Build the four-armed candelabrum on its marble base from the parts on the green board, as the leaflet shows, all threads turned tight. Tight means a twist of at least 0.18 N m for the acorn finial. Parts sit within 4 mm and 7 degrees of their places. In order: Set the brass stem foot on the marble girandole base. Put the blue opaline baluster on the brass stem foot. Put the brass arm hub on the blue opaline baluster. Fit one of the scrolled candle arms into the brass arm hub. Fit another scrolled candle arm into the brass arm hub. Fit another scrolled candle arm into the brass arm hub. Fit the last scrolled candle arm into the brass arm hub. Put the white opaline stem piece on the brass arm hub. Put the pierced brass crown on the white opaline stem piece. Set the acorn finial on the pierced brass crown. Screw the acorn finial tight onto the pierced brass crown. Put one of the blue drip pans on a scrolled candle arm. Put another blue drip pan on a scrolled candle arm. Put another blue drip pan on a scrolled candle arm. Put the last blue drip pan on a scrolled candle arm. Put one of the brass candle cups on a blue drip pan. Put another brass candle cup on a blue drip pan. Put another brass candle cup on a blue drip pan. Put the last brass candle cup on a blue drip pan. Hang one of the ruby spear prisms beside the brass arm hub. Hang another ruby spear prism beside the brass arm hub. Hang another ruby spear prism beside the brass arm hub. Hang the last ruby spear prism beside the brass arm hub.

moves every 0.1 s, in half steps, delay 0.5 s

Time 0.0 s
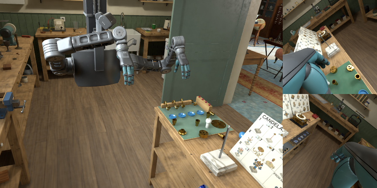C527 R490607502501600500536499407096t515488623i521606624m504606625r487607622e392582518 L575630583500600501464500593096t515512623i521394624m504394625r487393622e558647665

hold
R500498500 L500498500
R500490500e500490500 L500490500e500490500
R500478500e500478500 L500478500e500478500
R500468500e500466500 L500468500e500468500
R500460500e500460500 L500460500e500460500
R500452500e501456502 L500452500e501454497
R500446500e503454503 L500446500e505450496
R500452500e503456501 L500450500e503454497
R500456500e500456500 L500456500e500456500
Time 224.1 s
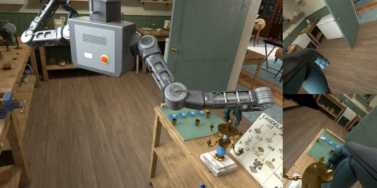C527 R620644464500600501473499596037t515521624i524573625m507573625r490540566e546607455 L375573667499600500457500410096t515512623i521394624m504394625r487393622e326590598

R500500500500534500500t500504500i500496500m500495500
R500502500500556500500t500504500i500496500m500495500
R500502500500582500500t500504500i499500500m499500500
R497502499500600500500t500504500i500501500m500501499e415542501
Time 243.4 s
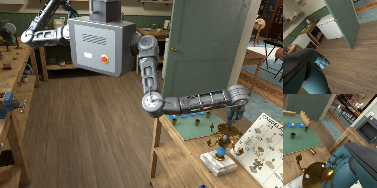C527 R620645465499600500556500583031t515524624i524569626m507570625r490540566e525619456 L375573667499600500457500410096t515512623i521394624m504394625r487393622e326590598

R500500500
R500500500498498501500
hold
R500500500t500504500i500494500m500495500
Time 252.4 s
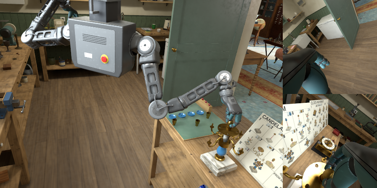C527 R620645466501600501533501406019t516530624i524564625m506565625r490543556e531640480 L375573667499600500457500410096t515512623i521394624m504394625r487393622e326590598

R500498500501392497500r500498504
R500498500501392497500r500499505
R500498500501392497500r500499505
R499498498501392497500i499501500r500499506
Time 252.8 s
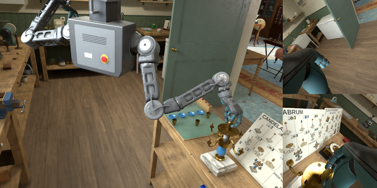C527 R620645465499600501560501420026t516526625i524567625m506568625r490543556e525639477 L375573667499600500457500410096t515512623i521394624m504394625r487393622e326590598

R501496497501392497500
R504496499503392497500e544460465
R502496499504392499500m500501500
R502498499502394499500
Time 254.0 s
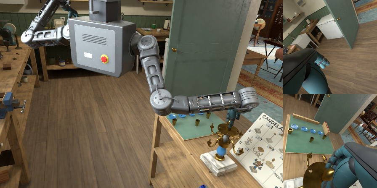C527 R620645465499600500521500598030t516525625i523570625m506570625r490540566e534614455 L375573666499600500457500410096t515512623i521394624m504394625r487393622e326590598

Rt499500500
hold
Rt500506500i500495500m500495500
R500500500500504500500t500506500
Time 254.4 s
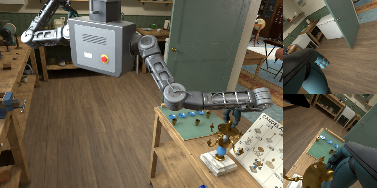C527 R620645465499600501473499596030t516525625i523570625m506570625r490540566e545608455 L375573667499600500457500410096t515512623i521394624m504394625r487393622e326590598

R502500499500512500500t500506500i500494500m500495500
R500500500500526500500t500500499i500494500m500501500
R500500500498544501500t501509497i499495498m500495498r500500499
R500500500498570501500t502519494i499492497m500490496r500500497
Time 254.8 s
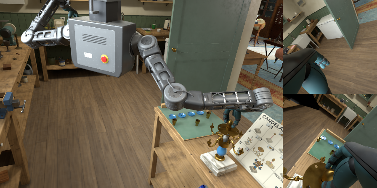C527 R620645465499600501472499596030t515525625i523569626m506570625r490540566e545607455 L375573667499600500457500410096t515512623i521394624m504394625r487393622e326590598

R500500500500592500500t503526491i498488496m499486495
R500500500501602497500t502518495i498491498m499491497r500500497
R500500500499604498500t502519494i498490497m500489496r500500497
R500500500500606500500t502521492i498489496
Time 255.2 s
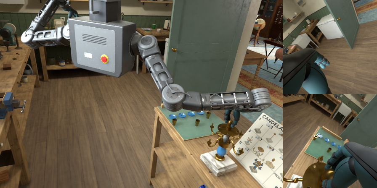C527 R620645465499600501485499599023t515528624i524564626m506568626r490540566e543609455 L375573667499600500457500410096t515512623i521394624m504394625r487393622e326590598

R500500500500606500500t502524491i498487495m500487495r500500497
R500500500500606500500
R500500500500606500500r500501497
R502500499500606500500t501523491e480540538
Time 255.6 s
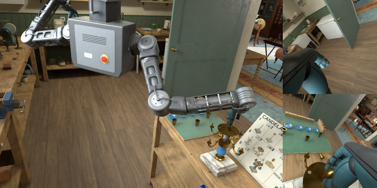C527 R620645465499600500548500588020t516531624i524565626m506566625r490541562e530617456 L375573667499600500457500410096t515512623i521394624m504394625r487393622e326590598

R502500499500606500500
R501500497500606500500r500501498
R501500497500606500500
R501500497498606501500
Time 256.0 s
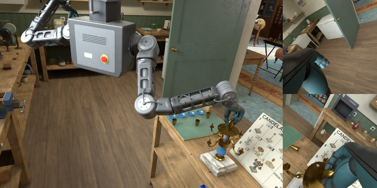C527 R619645465499600500595501531019t516531624i524564625m506566625r490541559e515625460 L375573667499600500457500410096t515512623i521394624m504394625r487393622e326590598

R500500496498604501500
R499500496498588501500
R499500496498566501500
R499500496498536501500t501521493i498489497m499489496r500501500
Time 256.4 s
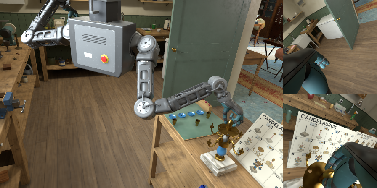C527 R620645466499600501590501457019t516531624i524564625m506566625r490542556e514633468 L375573667499600500457500410096t515512623i521394624m504394625r487393622e326590598

R499500496498514501500t501524491i498488496m499488495
hold
hold
R499500498500500500500
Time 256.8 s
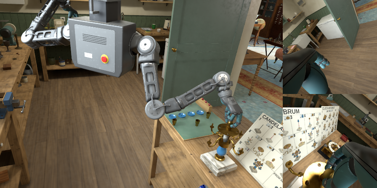C527 R620646466500600501544501410019t516531624i524564625m506566625r490542556e527638476 L375573667499600500457500410096t515512623i521394624m504394625r487393622e326590598

hold
hold
hold
R500500500500500500500
hold
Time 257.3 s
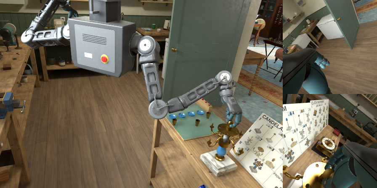C527 R620646466500600501533500406019t516530624i525564625m506565625r490543556e531639478 L375573667499600500457500410096t515512623i521394624m504394625r487393622e326590598

hold
hold
R499500498500498500500t501522492m500489495
R499500496500494500500t500511497i499495499m500494498
R496498495500486500500t500499500i500501500m500501500
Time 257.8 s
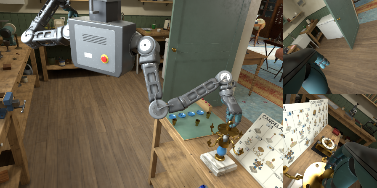C527 R620646466500600501532501405019t516531624i524564625m506566625r490543556e532639479 L375573667499600500457500410096t515512623i521394624m504394625r487393622e326590598

R497498497498472501500t500498500i500503500m500503500
R497500497498456501500t499497500i500504500m500504500
R499502498500430500500
R500500500502408499500i500501500m500501500e433480462
R498500501500396500500
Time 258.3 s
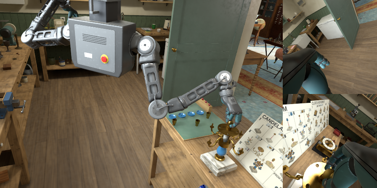C527 R620646466500600501535501406020t516530624i525564625m506565625r490543556e531639479 L375573667499600500457500410096t515512623i521394624m504394625r487393622e326590598

R500498500500392500500t500499500r500499502
R500500500502392499500t499498500i499501500r500498506
R499498498504394499500r500498506
R499498498502394499500r500499505
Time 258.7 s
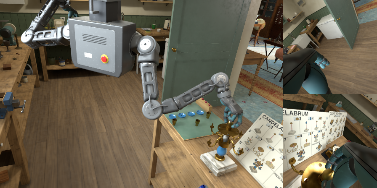C527 R620646465500600500567501426028t516526624i525568625m506569625r490543556e524638475 L375573667499600500457500410096t515512623i521394624m504394625r487393622e326590598

R502498499501394497500m501500500r500499504e526462466
R502498499501394497500
R502500499502394499500
R501500497503394501500r500500501
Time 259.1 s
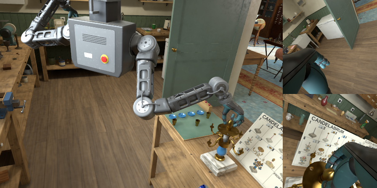C527 R620646465499600500600501493029t516525624i524569625m506569625r490541560e513631466 L375573667499600500457500410096t515512623i521394624m504394625r487393622e326590598

R502500499502394499500
R502498499500394500500r500500501
R502498499500398500500
R502498499500414500500
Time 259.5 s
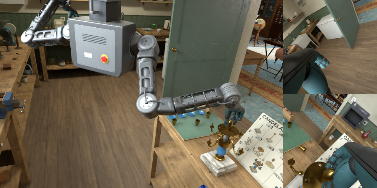C527 R619645465500600500577501563030t515524624i524569625m506569625r490540564e517623458 L375573667499600500457500410096t515512623i521394624m504394625r487393622e326590598

R500500500500434500500
R500502500498464501500
R502500499498486501500
R500502500500498500500
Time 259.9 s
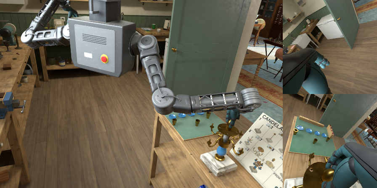C527 R620645465500600500512500599030t515524624i524569625m507569625r490540565e533613454 L375573667499600500457500410096t515512623i521394624m504394625r487393622e326590598

hold
R500500500500502500500t500505500i500496500m500495500
R500498500500504500500
R500500500500510500500i500496500m500495500
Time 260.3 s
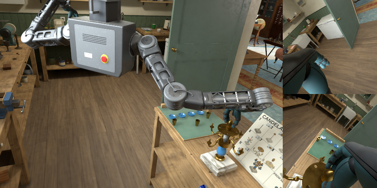C527 R620645465500600500473500596030t515524624i524569625m507569625r490540566e545607454 L375573667499600500457500410096t515512623i521394624m504394625r487393622e326590598

R500500500500526500500t500499500i500495500m500501500
R499500498500544500500t500504499i500498500m500497499
R499502498500570500500t501515496i499494498m499492497r500500498
R500502500500592500500t502522493i498490496m499488495r500500497
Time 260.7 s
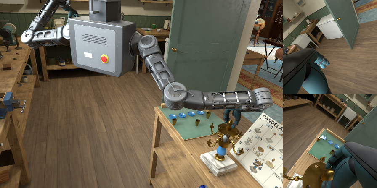C527 R620645465500600501473499596026t515527624i524567625m507567625r490540566e545607455 L375573667499600500457500410096t515512623i521394624m504394625r487393622e326590598

R498500501500604500500t503523492i498488496m499486495
R498500501500606500500r500500497
R500500500500606500500r500500497
R500500500500606500500
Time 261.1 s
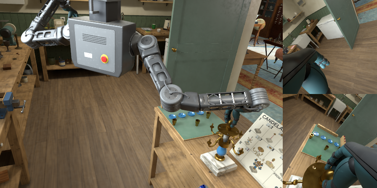C527 R620645465500600501496499600023t515529624i524565626m507567626r490540566e541609454 L375573667499600500457500410096t515512623i521394624m504394625r487393622e326590598

R500500500500606500500m500488495r500500497
R500500500500604500500
R500502500500604500500e477540535
R500502500500606500500r500501498
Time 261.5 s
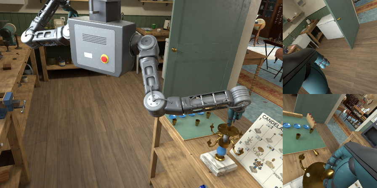C527 R620645465499600500564500577019t515531624i524564625m506565625r490540562e525619456 L375573667499600500457500410096t515512623i521394624m504394625r487393622e326590598

R500500500500606500500
R500500500500606500500
R499502498498606501500t502522492r500501499
R499500498498604501500
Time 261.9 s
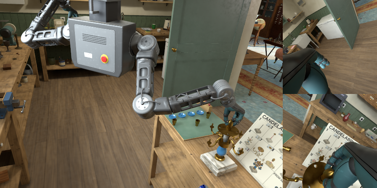C527 R620645465499600500599501513019t515531624i524564625m506565625r490540558e513625460 L375573667499600500457500410096t515512623i521394624m504394625r487393622e326590598

R499500498498588501500
R499500498500566500500
R499500498501538502500
hold
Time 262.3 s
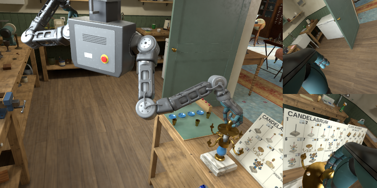C527 R620645466500600501581501441019t515531624i524564625m506565625r490541557e516633468 L375573667499600500457500410096t515512623i521394624m504394625r487393622e326590598

hold
hold
R499500496498496501500t501511497i499494499m500494498
R499500496498488501500t500499500i500499500m500499500e487494488
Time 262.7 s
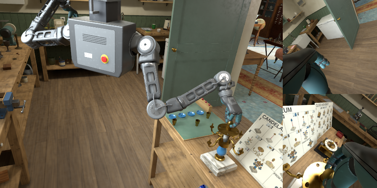C527 R620646466501600501536501407019t515531624i524564625m506565625r490542556e529638476 L375573667499600500457500410096t515512623i521394624m504394625r487393622e326590598

R499500496500474500500t500498500i500502500m500502500
R497500499500454500500t499497500i500504500m500504500
R498500501500428500500m500504500
R500500500500406500500e429478461
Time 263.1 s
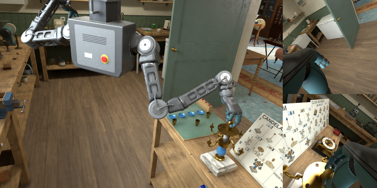C527 R620646466500600501533501406019t515530624i524564625m506565625r490542556e531638477 L375573667499600500457500410096t515512623i521394624m504394625r487393622e326590598

R499500498502394499500t500499500r500499502
R499500498502392499500t500499500r500499505
R500498500501392497500t500498500i499501500r500499505
R500498500501392497500r500499506
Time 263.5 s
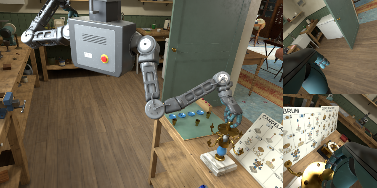C527 R620646465499600500554501416026t515527624i525567625m507568625r490542556e527637474 L375573667499600500457500410096t515512623i521394624m504394625r487393622e326590598

R499498498503392497500
R501498497503394497500r500500503
R504496499501394497500e547464471
R504496499502394499500r500500501e572480487
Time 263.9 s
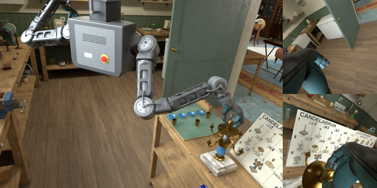C527 R619646465498600500596502474028t515526624i525569625m507569625r490541560e514631466 L375573667499600500457500410096t515512623i521394624m504394625r487393622e326590598

R502496499502394499500e587484496
R502498499502394499500r500500501
R502500499500394500500
R502500499500396500500e583440487
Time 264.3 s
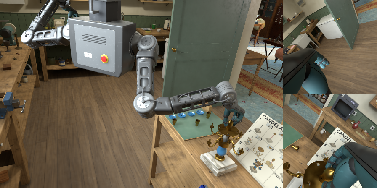C527 R619646465499600500588501547030t515524624i524570625m506570626r490540564e514623458 L375573666499600500457500410096t515512623i521394624m504394625r487393622e326590598

R503498501500412500500
R500500500500436500500
R500500500500464500500
hold
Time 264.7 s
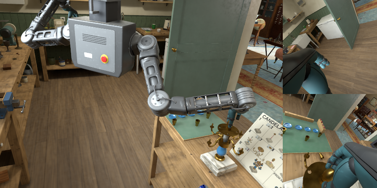C527 R620645465500600500531500595030t515524624i524570625m506570626r490540565e529618456 L375573667499600500457500410096t515512623i521394624m504394625r487393622e326590598

hold
hold
hold
hold
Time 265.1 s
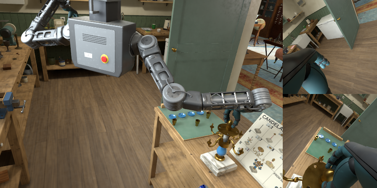C527 R620645465500600501475499597030t515524624i524570625m506570626r490540566e543608455 L375573667499600500457500410096t515512623i521394624m504394625r487393622e326590598

R499502498
hold
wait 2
R500500500500504500500t500504500i500495500m500495500
R500498500500510500500
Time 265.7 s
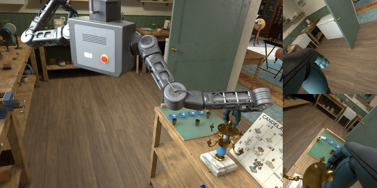C527 R620645465500600501473499596030t515524624i524570625m506570626r490540566e545607455 L375573667499600500457500410096t515512623i521394624m504394625r487393622e326590598

R500500500500524500500i500494500m500497500
R499500498500542500500t500503500i500499499m500500499
R499500498498570501500t500503500e442528495
R500500500500594500500t500504500
R500500500500604500500t500504500i499500500
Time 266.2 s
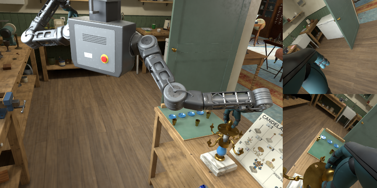C527 R620645465500600501475499597026t515526624i524567626m507568626r490540566e545607455 L375573667499600500457500410096t515512623i521394624m504394625r487393622e326590598

R498500501502606499500t501507498i499496499m500495498r500500499
R501500502500606500500t502516495i498490498m499491497r500500497
R501500502500606500500t503523491i498486496m499487495
R501500502499604498500m499488496r500500497
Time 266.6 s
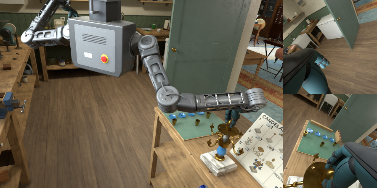C527 R620645465499600500512500599023t515529624i524567625m507569626r490540566e538611454 L375573667499600500457500410096t515512623i521394624m504394625r487393622e326590598

R500500500501604497500t503523491i498487496r500500497e457538532
R500500500502606499500
R502500499500606500500i498487496r500500497
R502500499498606501500
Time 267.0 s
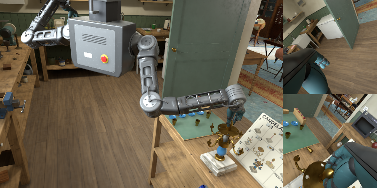C527 R620646465499600500577501563020t515531624i524566625m506567625r490541564e521620456 L375573667499600500457500410096t515512623i521394624m504394625r487393622e326590598

R502500499498606501500t502523491r500501497
R501500497500608500500
R501500497500604500500
R500500496499588503500r500501499
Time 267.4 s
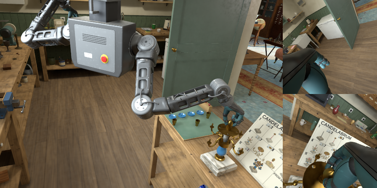C527 R619646465499600501600501493019t515532624i524566625m506566625r490541560e511627462 L375573667499600500457500410096t515512623i521394624m504394625r487393622e326590598

R500500496499566503500
R500500496498538501500
hold
hold
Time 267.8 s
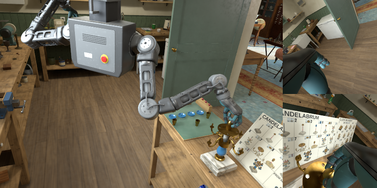C527 R620646466501600501568501427019t515531624i524565625m506566625r490541557e519634470 L375573667499600500457500410096t515512623i521394624m504394625r487393622e326590598

R499498496501496502500t501519494i498491498m500493498r500501499
R500498494501490502500t500506498i499497499m500498499r500501500
R500498494498474501500t500499500i500501500m500501500r500499500
R499498496498454501500t500497500i500503500m500503500r500499501e462490474
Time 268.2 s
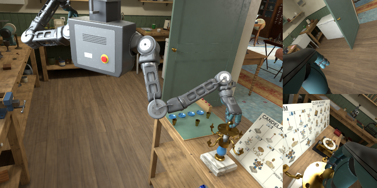C527 R620646466501600501534501406019t515531624i524565625m506565625r490542557e530637476 L375573667499600500457500410096t515512623i521394624m504394625r487393622e326590598

R497500499500428500500t499498500i500504500m500504500
R499502498501406502500m500502500
R497502499500394500500i501500500
R499498498502392499500t500498500i500499500r500499502
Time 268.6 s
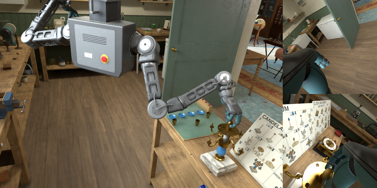C527 R620646466500600501538501407021t516529624i524565625m506565625r490543556e530637476 L375573667499600500457500410096t515512623i521394624m504394625r487393622e326590598

R499498498502392499500t500498500i500499500r500499505
R501498497501392497500i499501500m500501500r500499505
R499498498501392497500r500499504
R499498498501392497500r500499503
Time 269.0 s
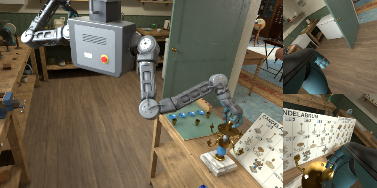C527 R620646465499600500579501439027t515526624i524569625m506568625r490542557e520635470 L375573667499600500457500410096t515512623i521394624m504394625r487393622e326590598

R503496497502392499500r500500502e552472480
R503496497502392499500e572484491
R503498501504392499500
R500500500502394499500
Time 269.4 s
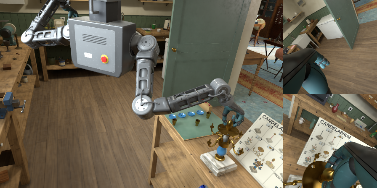C527 R620646465499600500599501511029t515525624i524569625m506569625r490541562e512627462 L375573667499600500457500410096t515512623i521394624m504394625r487393622e326590598

R502498499500394500500r500500501
R502498499500398500500
R502498499500414500500e571446494
R502500499500434500500r500500501
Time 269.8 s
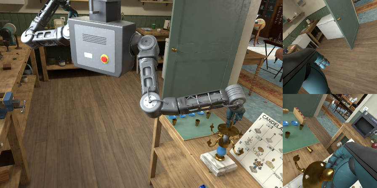C527 R620646465499600500564500577030t515525624i523570625m506569625r490541564e521621457 L375573667499600500457500410096t515512623i521394624m504394625r487393622e326590598

R500502500500464500500
R500502500500486500500
hold
hold
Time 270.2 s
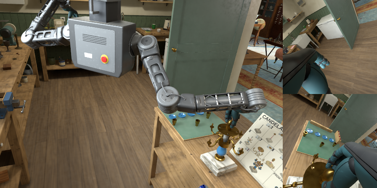C527 R620645465500600501495499600030t515525624i523570625m506569625r490541565e538612454 L375573667499600500457500410096t515512623i521394624m504394625r487393622e326590598

R501498502500506500500t500504500i500496500m501496500
R501500502500512500500
R500500500500526500500t500504500i500496500m500496500
R499500498500544500500t500504500i500501500m500501500
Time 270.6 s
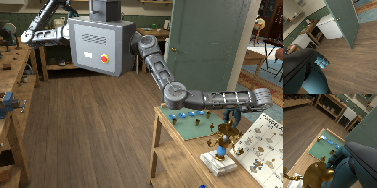C527 R620645464500600501472499596030t515525624i523570625m506569625r490541566e545606454 L375573667499600500457500410096t515512623i521394624m504394625r487393622e326590597

R499500498500570500500t500504499i500498499m500498499
R499502498498592501500t501512496i499493498m500493497r500500498e422540498
R498502501500602500500t502520493i499488497m499487496r500500497e417556513
R498500501500604500500t503522492i498487496m499487495e424568530
